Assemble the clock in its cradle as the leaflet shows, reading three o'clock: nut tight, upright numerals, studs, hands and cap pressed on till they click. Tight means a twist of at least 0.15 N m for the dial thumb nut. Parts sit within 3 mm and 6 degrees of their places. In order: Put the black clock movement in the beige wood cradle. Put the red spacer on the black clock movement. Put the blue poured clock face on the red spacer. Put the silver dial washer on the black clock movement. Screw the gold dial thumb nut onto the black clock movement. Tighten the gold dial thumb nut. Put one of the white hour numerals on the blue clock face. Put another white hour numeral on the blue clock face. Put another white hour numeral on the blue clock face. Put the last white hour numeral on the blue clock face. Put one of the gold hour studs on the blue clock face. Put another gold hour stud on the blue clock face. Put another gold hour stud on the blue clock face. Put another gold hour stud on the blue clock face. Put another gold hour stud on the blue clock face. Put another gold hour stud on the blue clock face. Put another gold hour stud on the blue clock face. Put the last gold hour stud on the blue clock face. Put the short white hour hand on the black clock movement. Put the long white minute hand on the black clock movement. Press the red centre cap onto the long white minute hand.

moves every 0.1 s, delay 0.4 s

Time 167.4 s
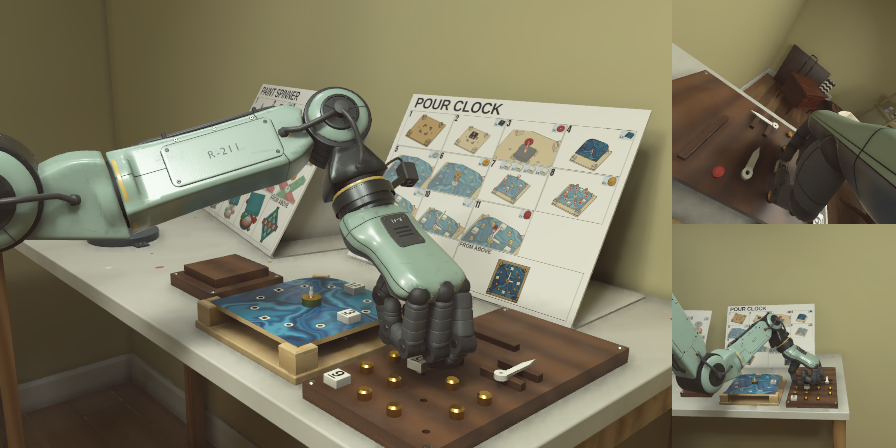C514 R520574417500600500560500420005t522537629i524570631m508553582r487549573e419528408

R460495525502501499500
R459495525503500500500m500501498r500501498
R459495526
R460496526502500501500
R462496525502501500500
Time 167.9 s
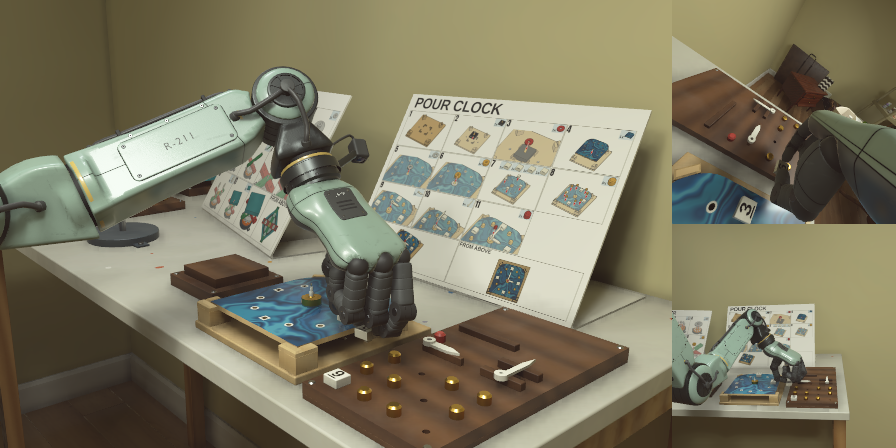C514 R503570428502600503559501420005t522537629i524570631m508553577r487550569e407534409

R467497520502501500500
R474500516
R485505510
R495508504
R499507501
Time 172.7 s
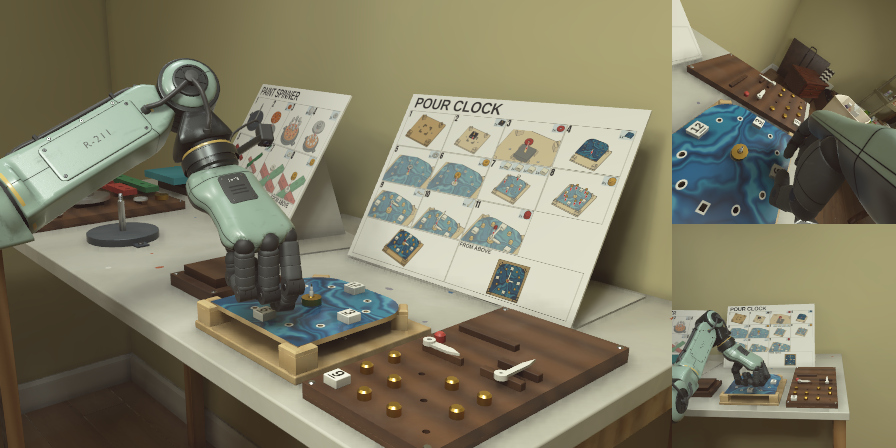C514 R480569441502600507560504420010t522535629i523577630m508552589r487548579e394538407

R524505463497500500500
R522505466497500500500
R516507476498500500500
R511509485
R505511493
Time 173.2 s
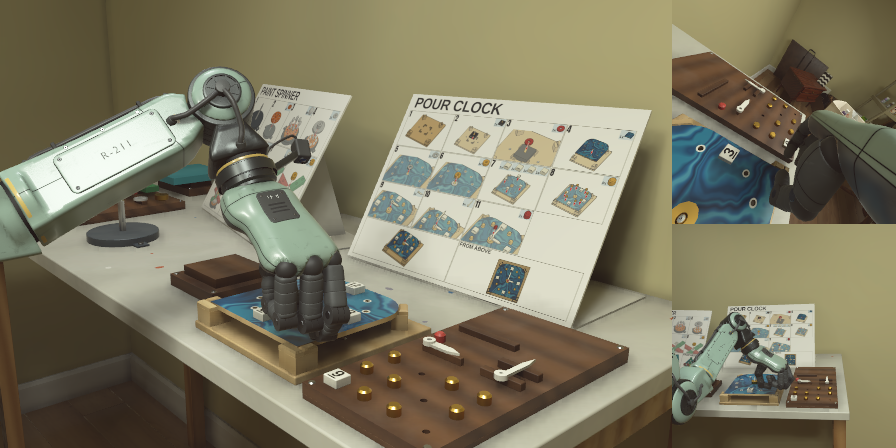C514 R493571421500600503560502420010t522536629i523577630m508552589r487548579e399537403

R501510498
R499506500
hold
hold
Rt500501500i500499500
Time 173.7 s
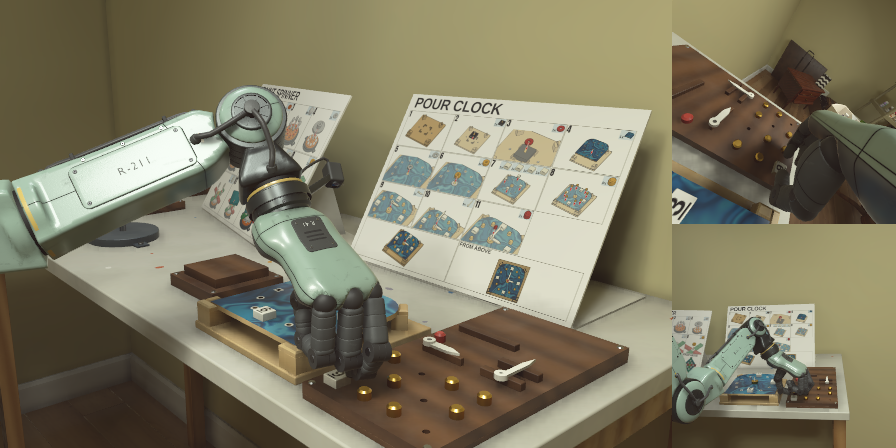C514 R499576411500600501560501420010t522536629i523577630m508552589r487548579e400537401

Rt500504500i500495500
hold
Rt500503500i501495500
Rt500497500i501495500
Ri500499500
Rt500501499i500498499m500500499r500500499
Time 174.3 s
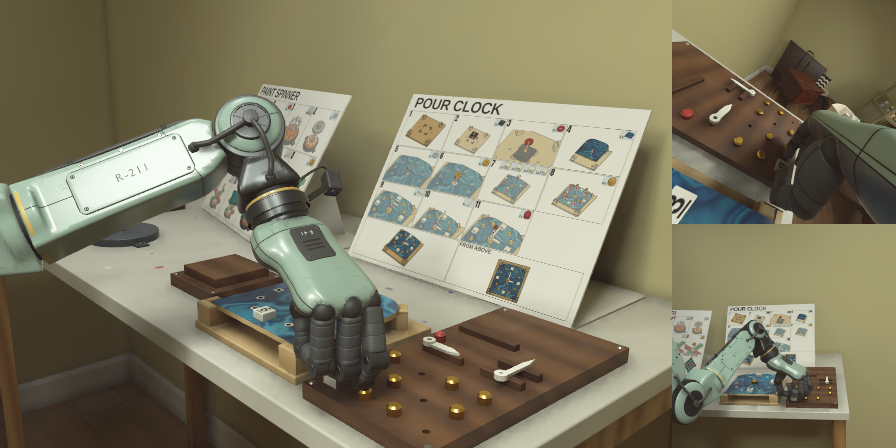C514 R499577412500600500560500420005t522538629i524574630m508552589r487548579e400537401

Rt501505498i501496498m500500496r500500497
Rt501508497i501494497r500500496
Rm500500496
Rt501508497i501493497m500500496r500500497
R500497500m500500496r500500497
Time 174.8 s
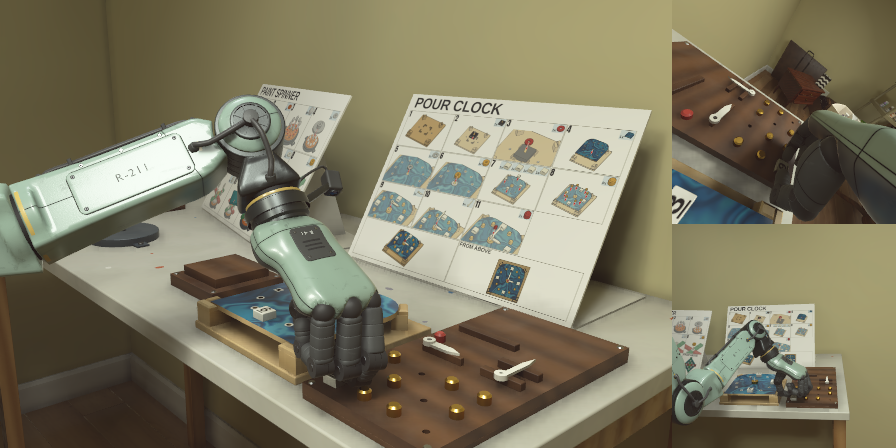C514 R499577411500600501560500420005t522537629i524571630m508552589r487548579e400537401

R500492501m500500496r500500497
R499488505m500500496r500501497
R497487511
R492487523m500501497r500501497
R489488534501500500500
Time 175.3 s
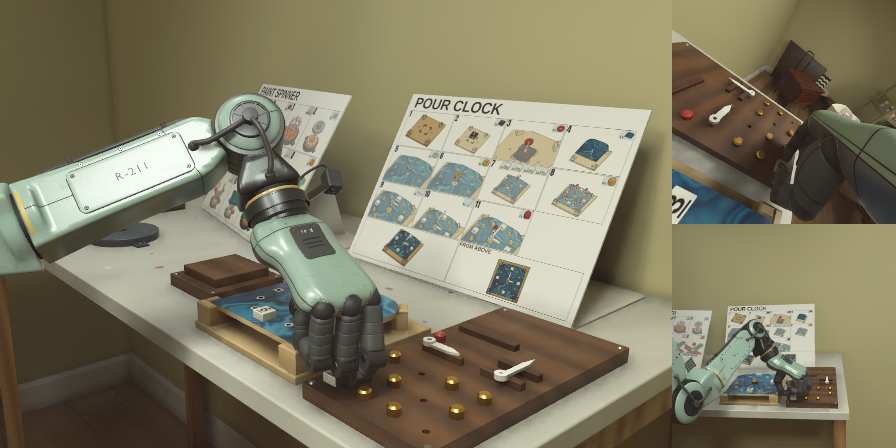C514 R499575412500600501560500420005t522537629i524571631m508552581r487548573e400537401

R486491541m500501498r500501498
R485494544502500500500
R484496546503500500500m500501499r500502499
R484497546503500500500
R485497546502500500500
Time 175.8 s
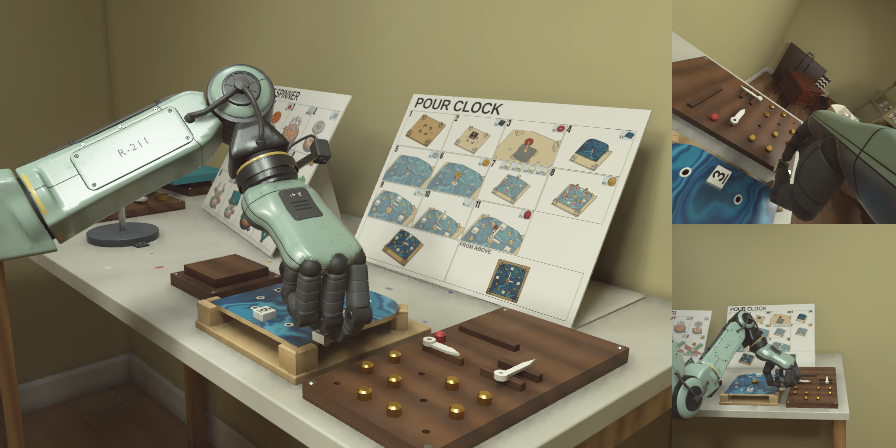C514 R495569426501600501560500420005t522537629i524571631m508553577r487550569e401536406

R485497546502500500500
R485497545503500500500
R485497543
R488499536502500500500
R491503527
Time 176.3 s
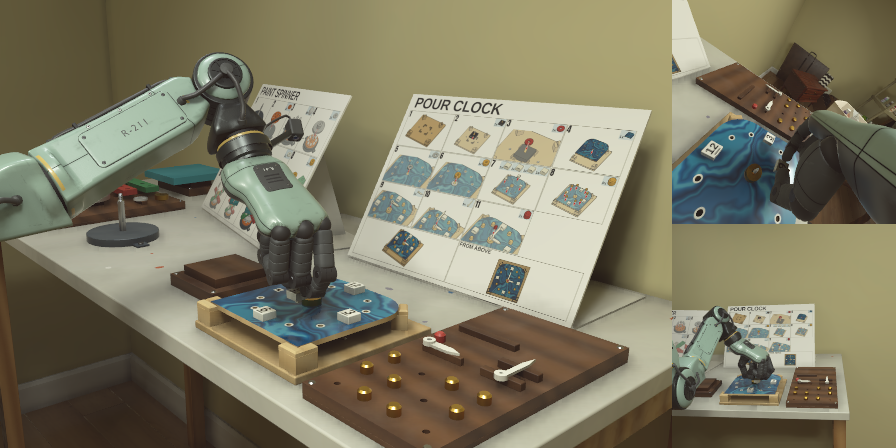C514 R486567451502600505560502420006t522537629i524571631m508554576r487552568e402534416

R495508514
R499510505
R500507500
hold
hold
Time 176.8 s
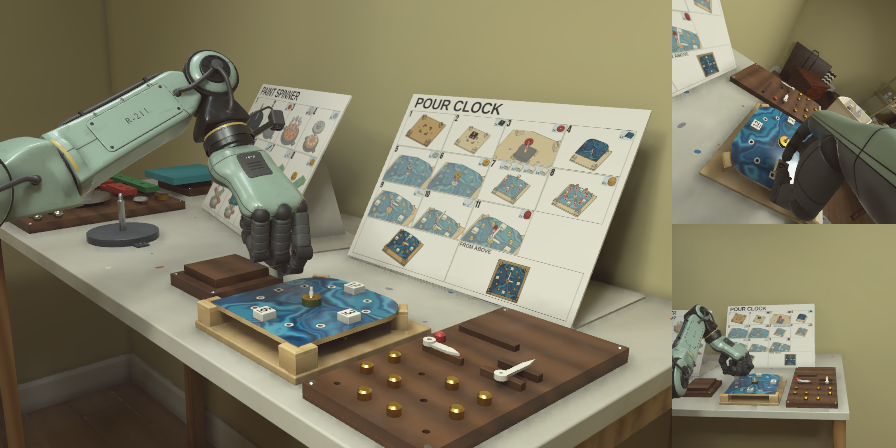C514 R480568469503600507559504420006t522537629i524571631m508554576r487552568e402531424

R500500500
R500501500
R500504500
R500507500
R500505500
R500502500
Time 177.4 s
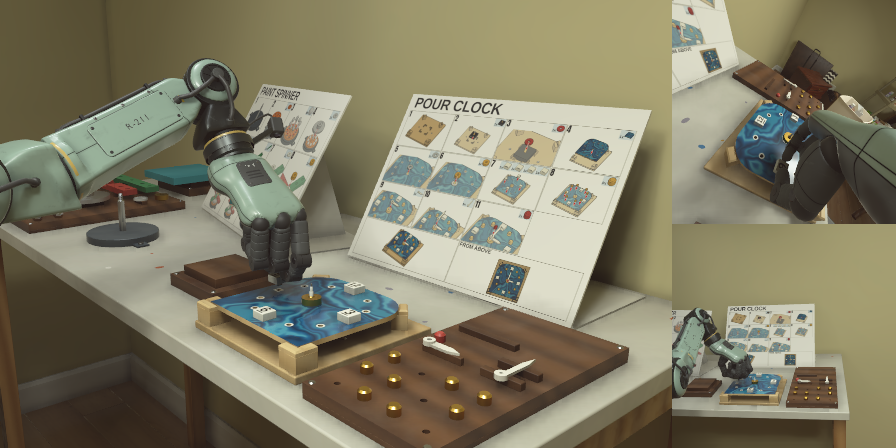C514 R480570469503600508559505420006t522537629i524571631m508554576r487552568e402531424

hold
hold
R500502500t500509496i501492496r500500499
R500505500t501509496
R500507500i502491496
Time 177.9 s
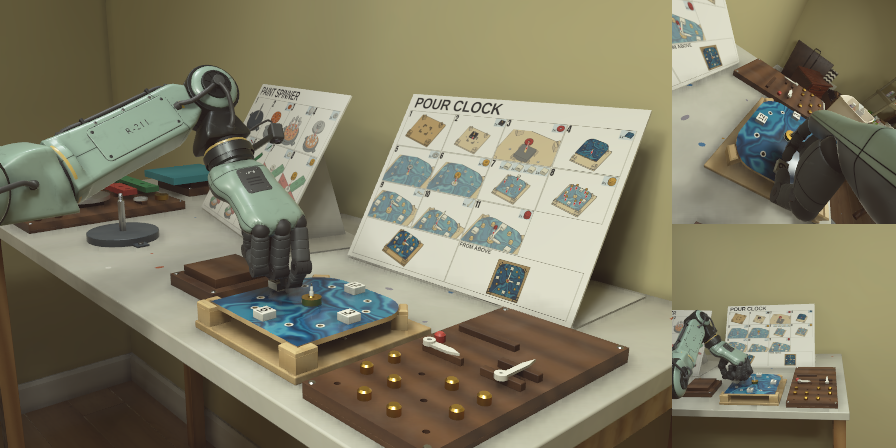C514 R480572469503600508559505420006t522537629i524571631m508554576r487552568e402531423

R500509499
R500510500
R500510500
hold
R500507500
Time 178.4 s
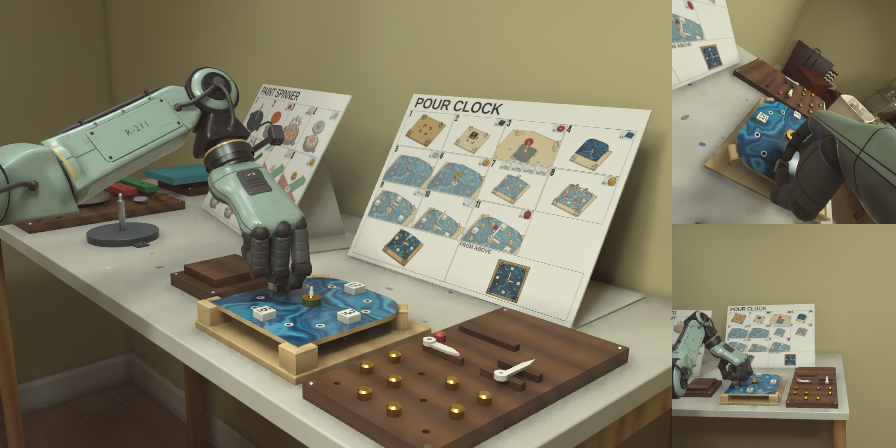C514 R480573469503600508559505420006t522537629i525571630m508554576r487552567e402531423

R500504500
R500501500
R500498500
R499497500
R499497500
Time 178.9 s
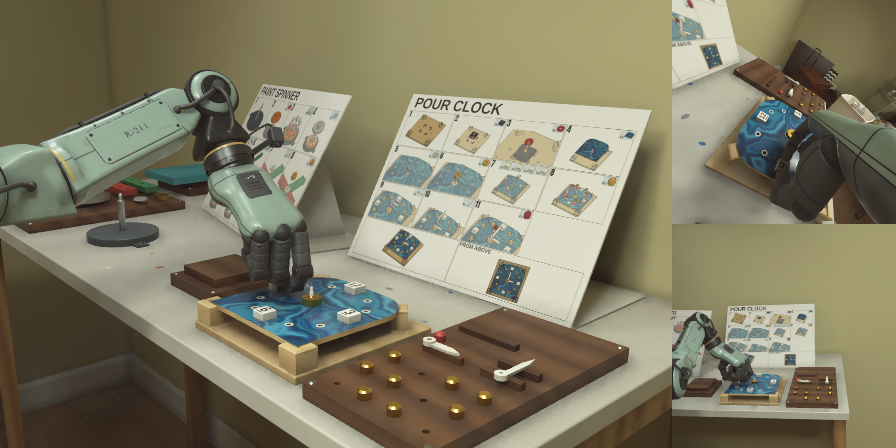C514 R480573469503600508559505420006t522537628i525571631m508554576r487552567e402531423

hold
hold
hold
Rt500505498i500495497
Rt500500499i500499500
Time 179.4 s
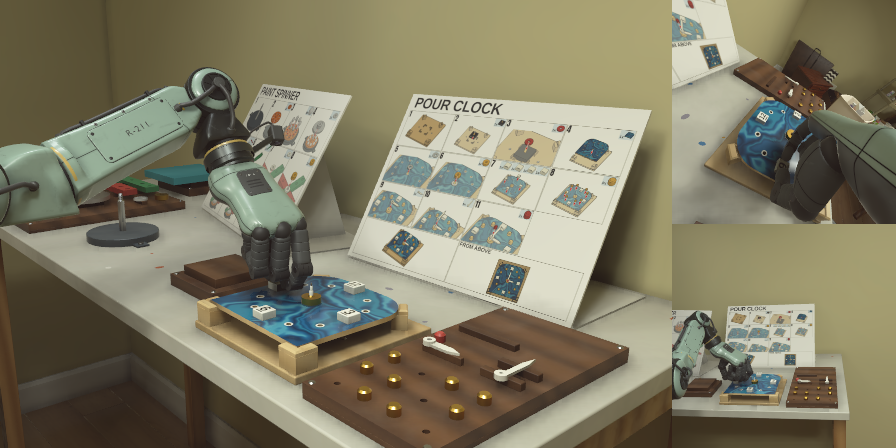C514 R480572469503600508560505420006t522538629i525571631m508554576r487552567e402531423

Rt500499500i500501500
hold
Rt500498500i500502500
Ri499504499m500499505r500498505
Rt501500500m500499507r500498506
Rt500502500m500500507r500499507
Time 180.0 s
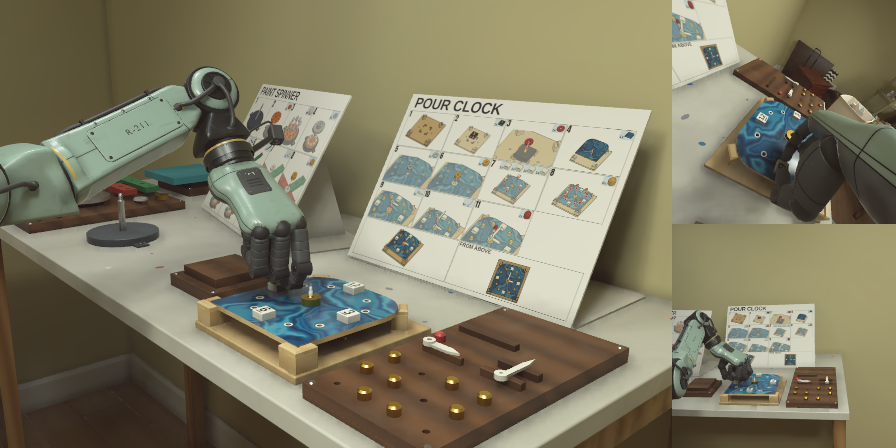C514 R480572469503600508559505420007t522537628i525571631m508554576r487552567e402531423

R501496499m500500507r500499507
R501488499m500499506r500499506
R505484493m500499505r500499504
R513487484499499500500
R521492473
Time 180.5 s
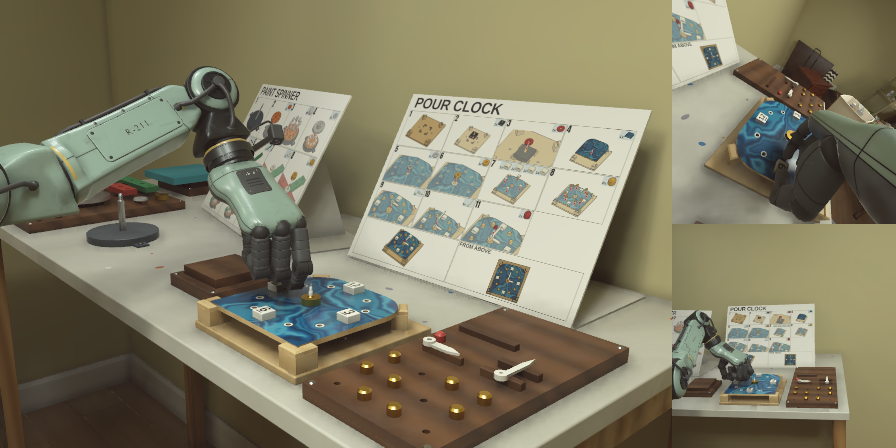C514 R480572469503600508560505420008t522537628i524575631m508553584r487549575e402531423

R528495465498499501500
R532500460498498501500
R533504459498498500500
R532508460497498500500
R532509460497498500500
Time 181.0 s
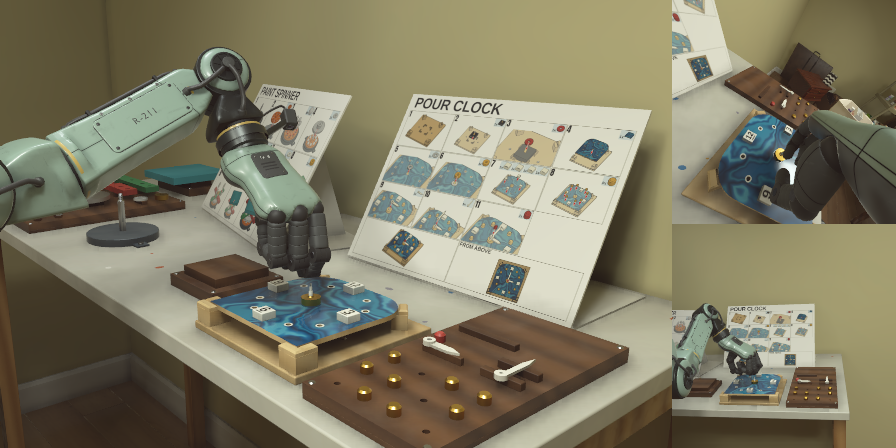C514 R489566458502600506561504420007t522537628i524575631m508552589r487549579e405531420

R531510461498498500500
R530511462498498499500
R525512468498499499500
R517513478
R509514488
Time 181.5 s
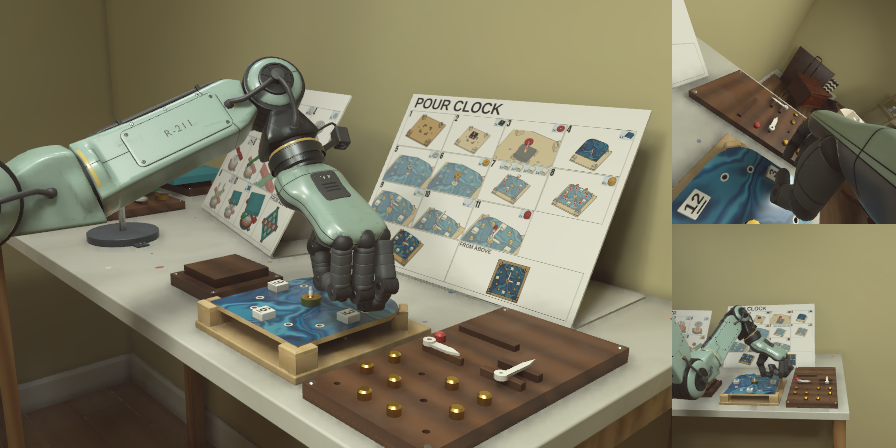C514 R507569435499600502564502423007t522537628i524576631m508552589r487549579e412531413

R503514496
R500511500
hold
R500501500
hold
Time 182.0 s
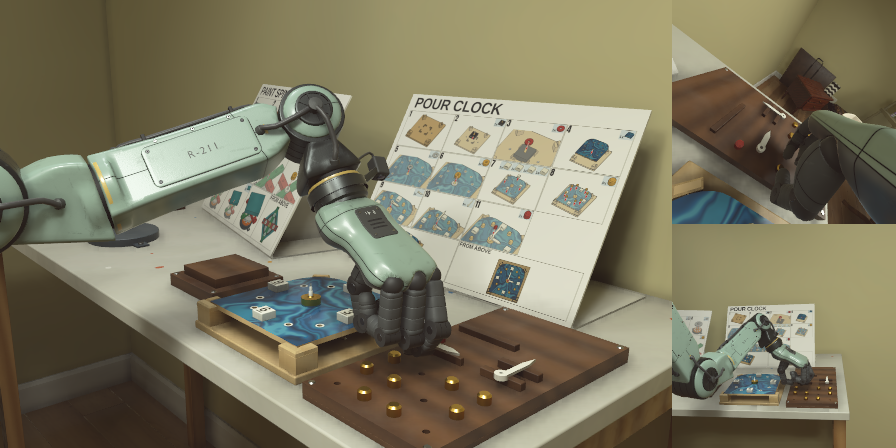C514 R515577425500600501564501424007t522537628i524576631m508552589r487549579e415530409

hold
Rt500502500i500497500
Rt500504500i500495500
hold
Rt500503500i500495500
Rt500502500i500495500
Rt500497500i500495500
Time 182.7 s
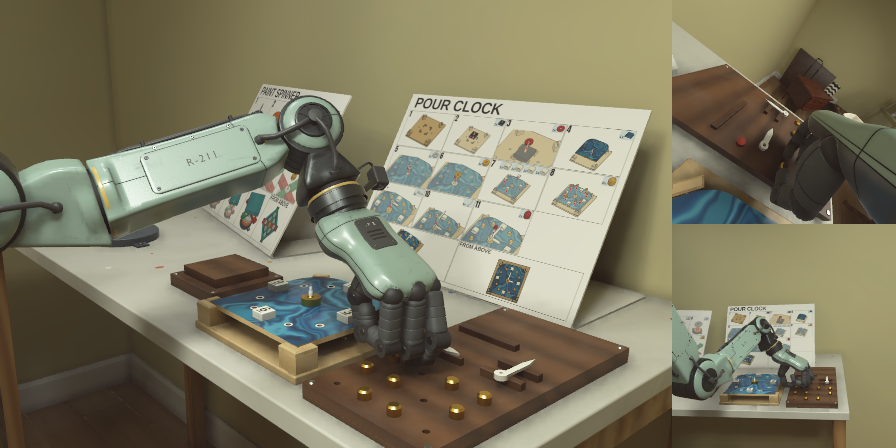C514 R515578425500600500564500423006t522538628i524574631m508552589r487549579e414531409

Rt500499500i500499500
Rt501503498i501498498m500500499r500500499
Ri501497498m500500497r500500497
Rt501505499i501496498m500500496r500500496
R500498500m500500496
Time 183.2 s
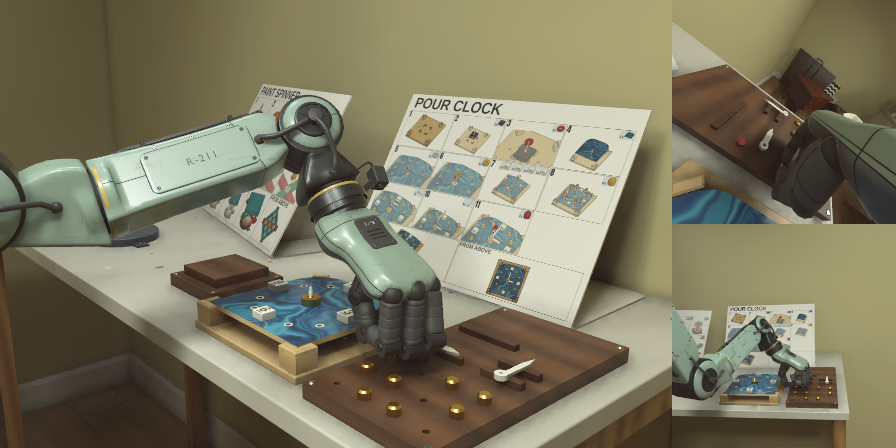C514 R515578425500600500564500423001t522540629i524567631m508552589r487549579e414531409

R500495500t500505498i500495497m500500496r500500497
R500491503500499500500t501506497i501494497m500500496r500500497
R499489509500497500500t500506497m500500496r500500497
R497489518500494500500m500500496r500501497
R495491528500490501500
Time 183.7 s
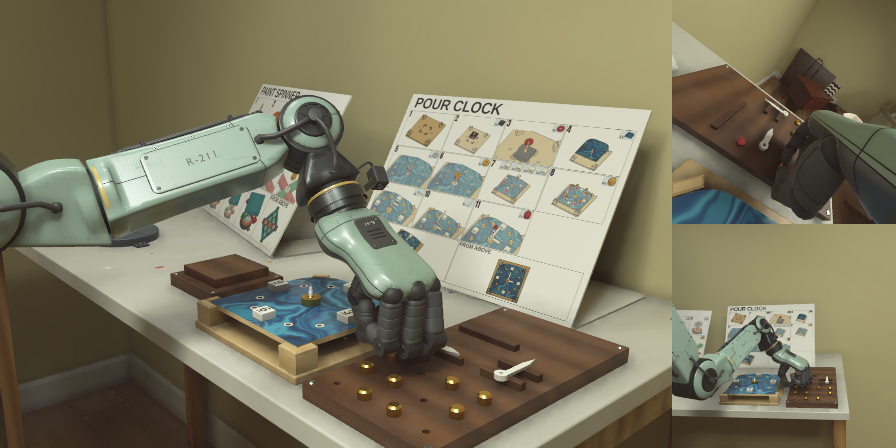C514 R515577425500600500564500423000t522541629i525568631m508552585r487549575e415531409

R494492536500487501500m500500497r500501497
R494493538500485501500
R493493538501484501500m500501498r500501498
R493493539501484500500t501507497i501493497r500501498
R494494536501486500500m500501499r500502499
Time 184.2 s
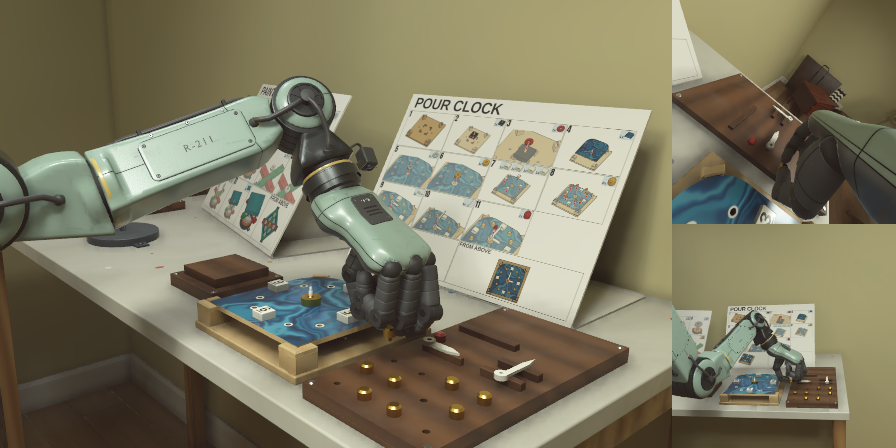C514 R513572434500600500573501432000t522541629i525568631m508552579r487550571e414530412

R495497530501490501500i501493496
R497501521501494500500t501508497
R499506510501497500500
R499508503
hold
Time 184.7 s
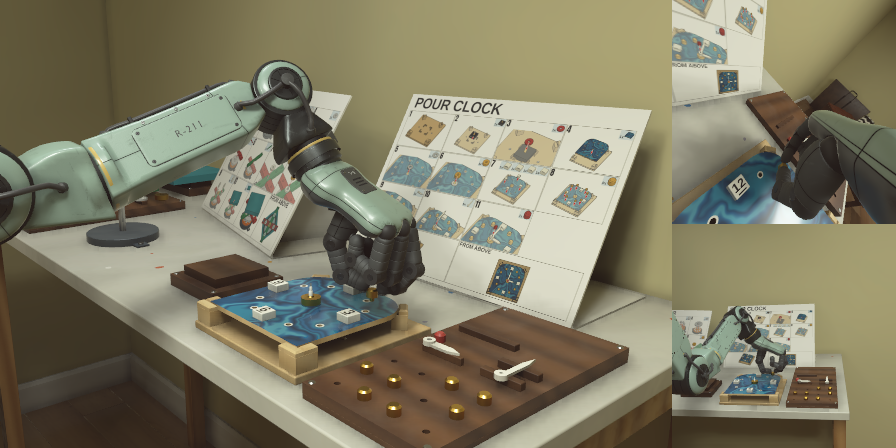C514 R510569455498600500589502455001t522541629i525568631m508554576r487552568e413529418

hold
hold
R500504500
R500507500
hold
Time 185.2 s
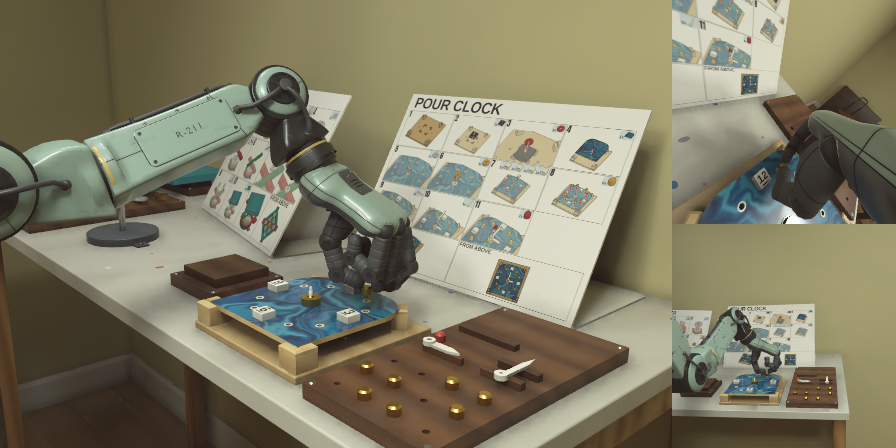C514 R509571459498600501591502458001t522541629i525568631m508554576r487552568e412529418

R500502500
hold
hold
R500501500t502509495i502491495
R500502500t502512494i502489494
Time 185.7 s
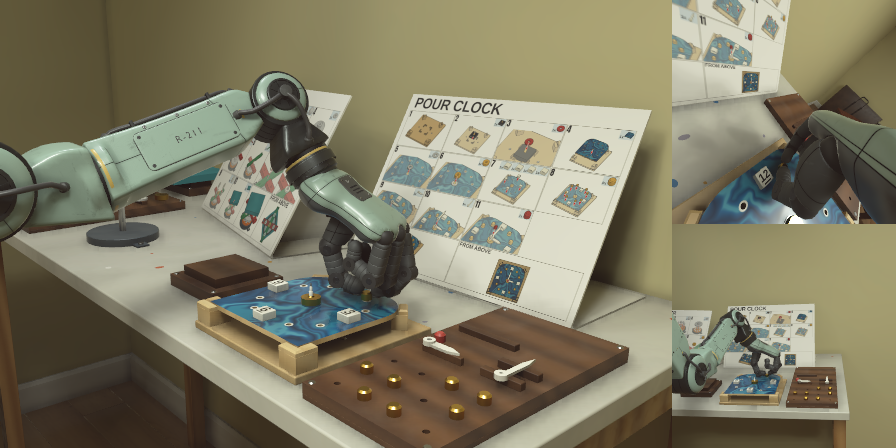C514 R509573459498600501591502458001t522541629i525568631m508554576r487552568e412529418

R500503500t502513494
R500505500t502514493i502488493
R500507500
R500510500
R500511500
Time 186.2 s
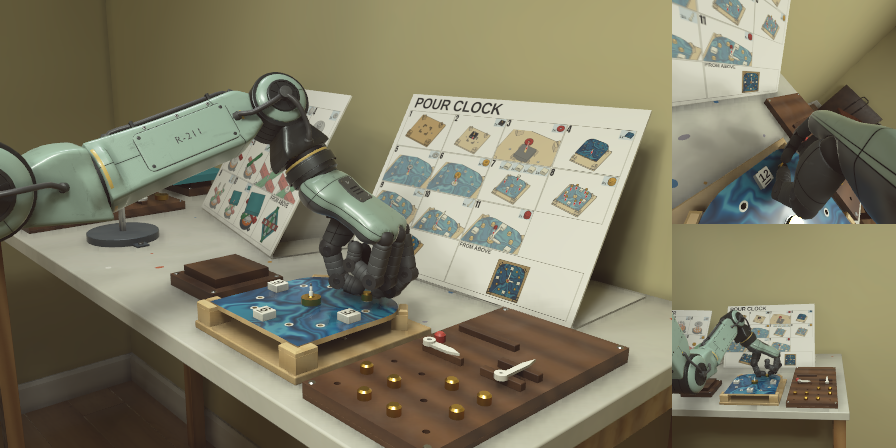C514 R509573459498600501591502458001t522541629i525568631m508554576r487552568e412529418

R499512500
hold
R500509500
R500506500
R500503500
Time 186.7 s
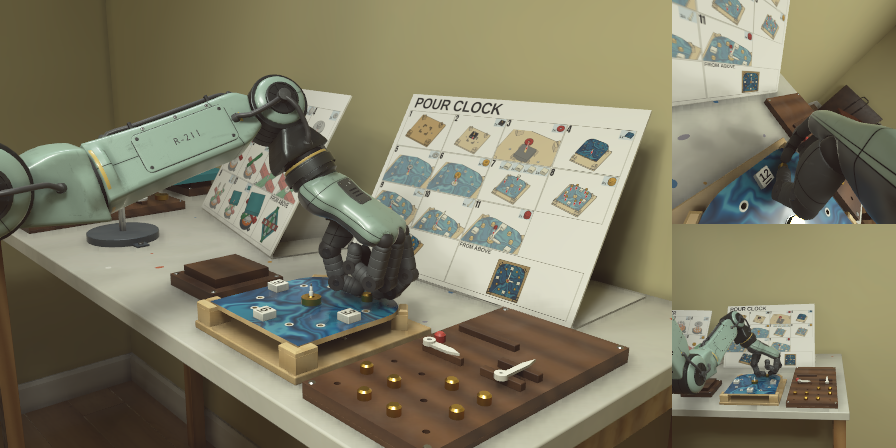C514 R509574459499600502591501458001t522541628i526568630m508554576r487552568e412529418

R500501500
R500499500
hold
R500499500
hold
hold
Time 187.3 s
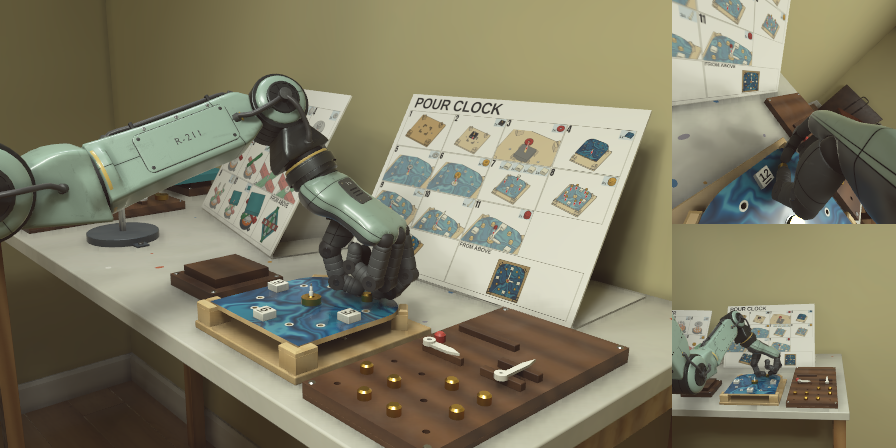C514 R509573459498600501591502458001t522541629i526568631m508554576r487552568e412529418

Rt502510495i501490494
Rt500503498i500496498
Rt500499500i500501500
hold
Rt500499500i500502500
Rt500498500i500503500m500499502r500499502
Rt501495500i499507500m500499507r500498506
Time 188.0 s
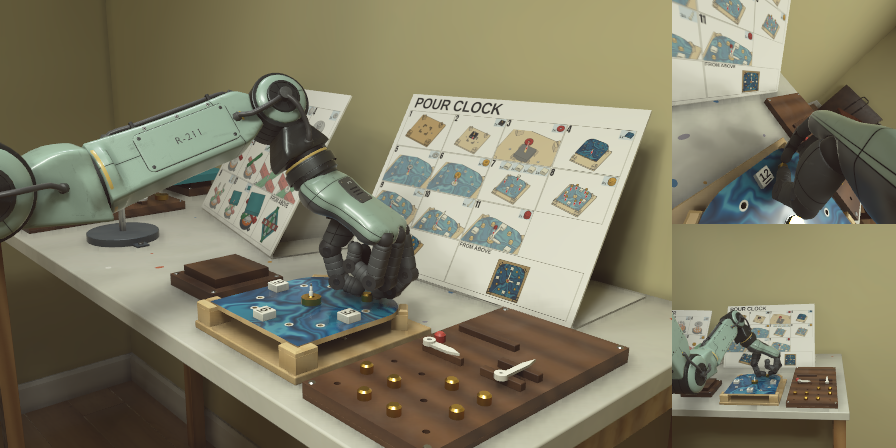C514 R509573459498600501591502458001t522541629i525569631m508554576r487552568e412529418

Rt501497500i499505500r500497508
Rm500500507r500498508
Rm500500507
R500499500r500500503
R500494499i499500500r500500502
R500489497t500501500
R499492487
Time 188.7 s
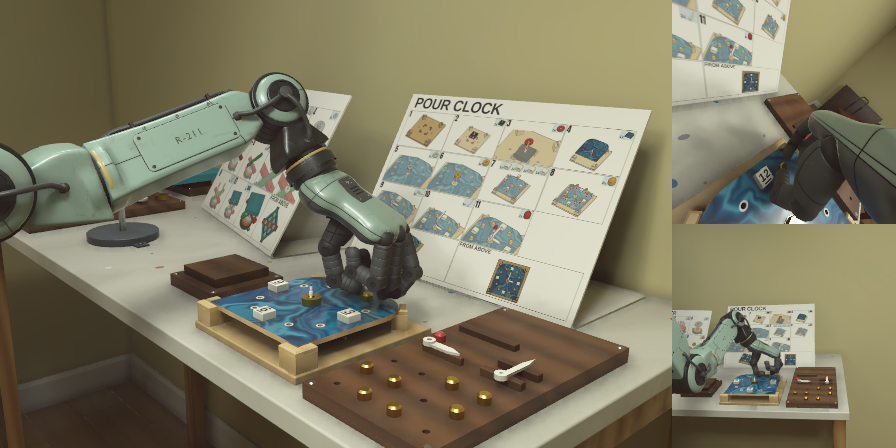C514 R509573459498600501591502458007t522537629i524575631m508553585r487549577e412529418

R499497476m499500501
R499500464
R498502455499500499500
R498504452
R498505452
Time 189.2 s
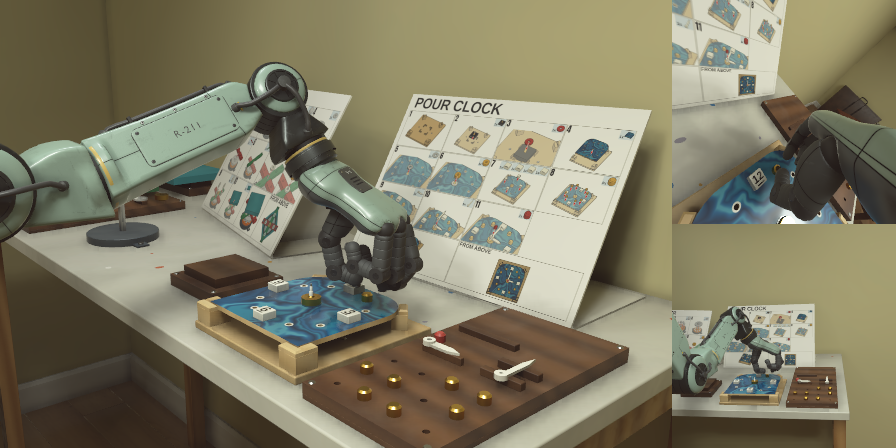C514 R509570455498600501591502458007t523538629i524575631m508552589r487549579e411531415

R498506454
R498507458499500499500
R499509469
R499511481
R500511491i500500499
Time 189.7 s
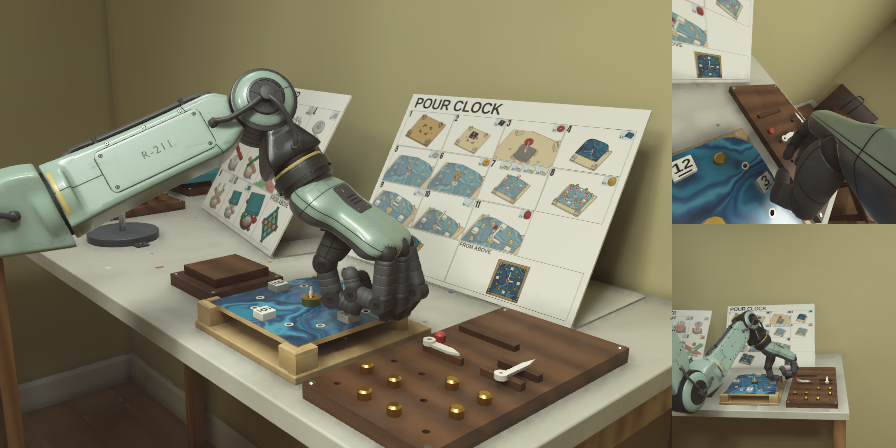C514 R508571431499600501591501458007t523538629i524575631m508552590r487549580e403536403

R500511497
R500507500
hold
hold
R499499500
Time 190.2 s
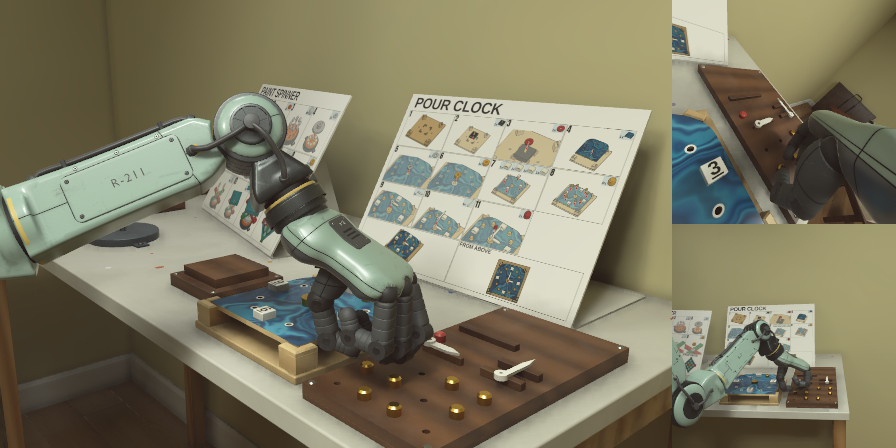C514 R508577418500600500591500458007t522538629i524575631m508552590r487549580e399538399

R499499500
R500499500
hold
hold
hold
Rt500503500i501497501
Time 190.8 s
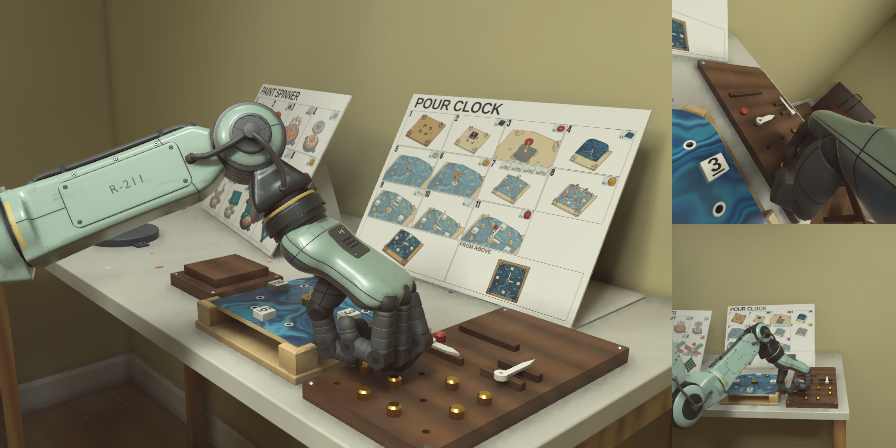C514 R507578418500600500591500458007t523538629i524575630m508552590r487549580e399538399

Rt500504500i501496501
Rt500504500i501495500
Rt500503500i500494500
Rt500503500i500495500
Rt500498500i500498500
Rt500501498i500497498m500500499
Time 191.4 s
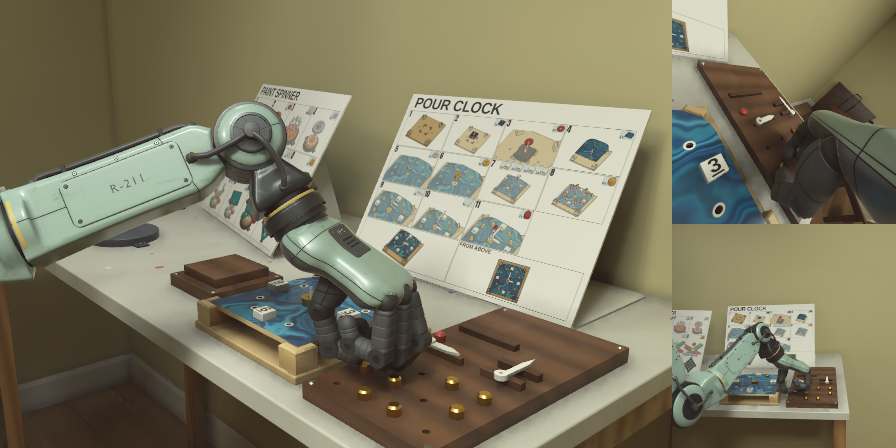C514 R507578418500600500591500458001t523541629i525571631m507552590r487549580e399538399

Rt500504497i501495496m501500496r500500497
Rt501508496i501494496r500500496
Rm500500496
R500498500t501509496i502493496m500500496r500500497
R500494500m500500496r500500497
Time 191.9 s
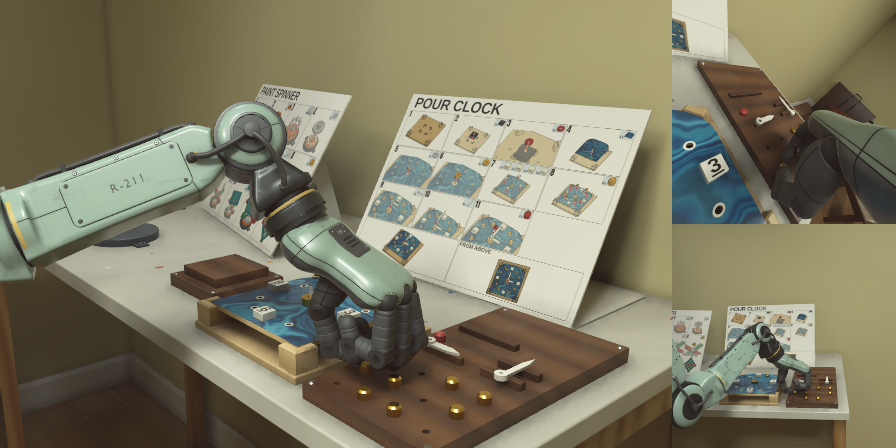C514 R507578418500600500591500458000t522541629i524568631m508552589r487549579e399538399

R500490505m500500496r500500497
R500489512m500500496r500501497
R500490523m500500496r500501497
R501490535501500501500
R502490544m500501497r500501497
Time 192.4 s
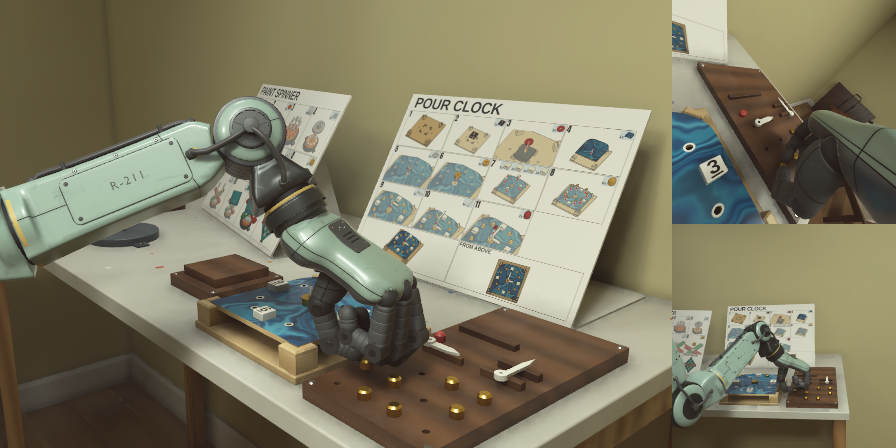C514 R507575419500600500591500458000t523541629i526568631m508553581r487549573e399538399

R502490548
R501491544500500501500
R501494536r499501499
R501499525
R500505512
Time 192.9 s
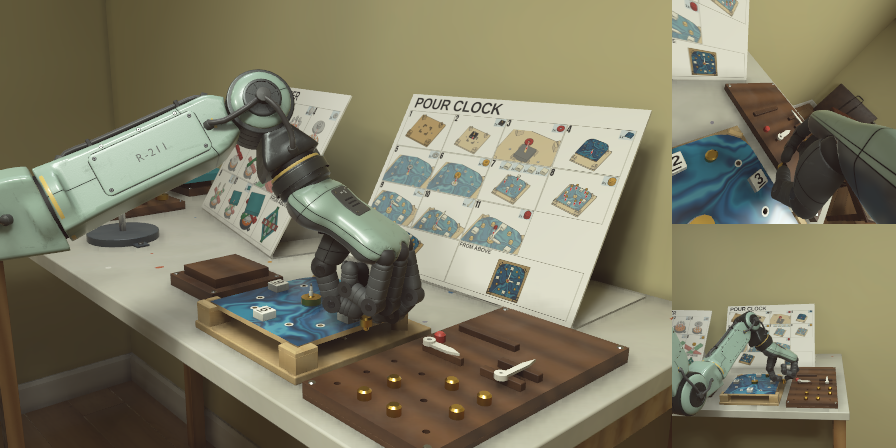C514 R508570439499600500591501458001t522541629i526568631m508554576r487550569e406534408

R500507503
R500504500
R500501500501500500500
hold
hold
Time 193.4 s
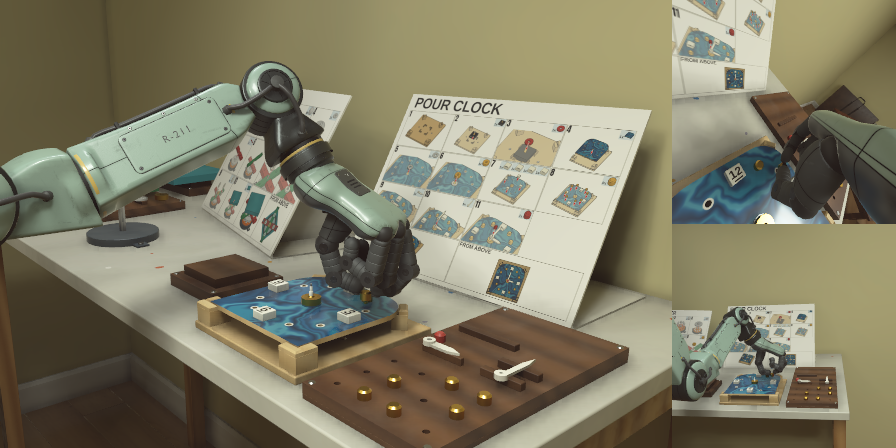C514 R508570450498600500591502458001t522541629i526568631m508554576r486551568e410532413

R500502499
R500504499
R500505499
R500505500
R500503500
hold
